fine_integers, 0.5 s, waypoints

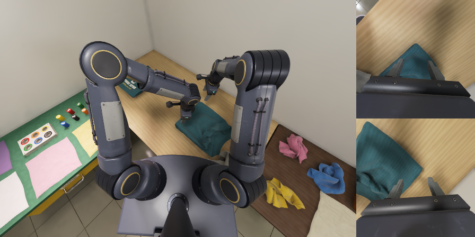R 573 -147 941, 11 13 -98, 99 8 13, 65. L 401 -3 941, 11 13 -98, 99 8 12, 65. Base. Head 3 60. Camera 41 4 1545, 49 2 -87, 5 -100 0
57342,-14701,94119,-21107,-23045,-2736,6547,40072,-282,94089,-21112,-22974,-2726,6494,0,0,0,514,10523

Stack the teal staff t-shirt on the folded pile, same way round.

57173,-14793,94176,-21078,-23000,-2772,6547,39918,-304,94164,-21122,-22985,-2715,6494,3388,4393,2,542,10516
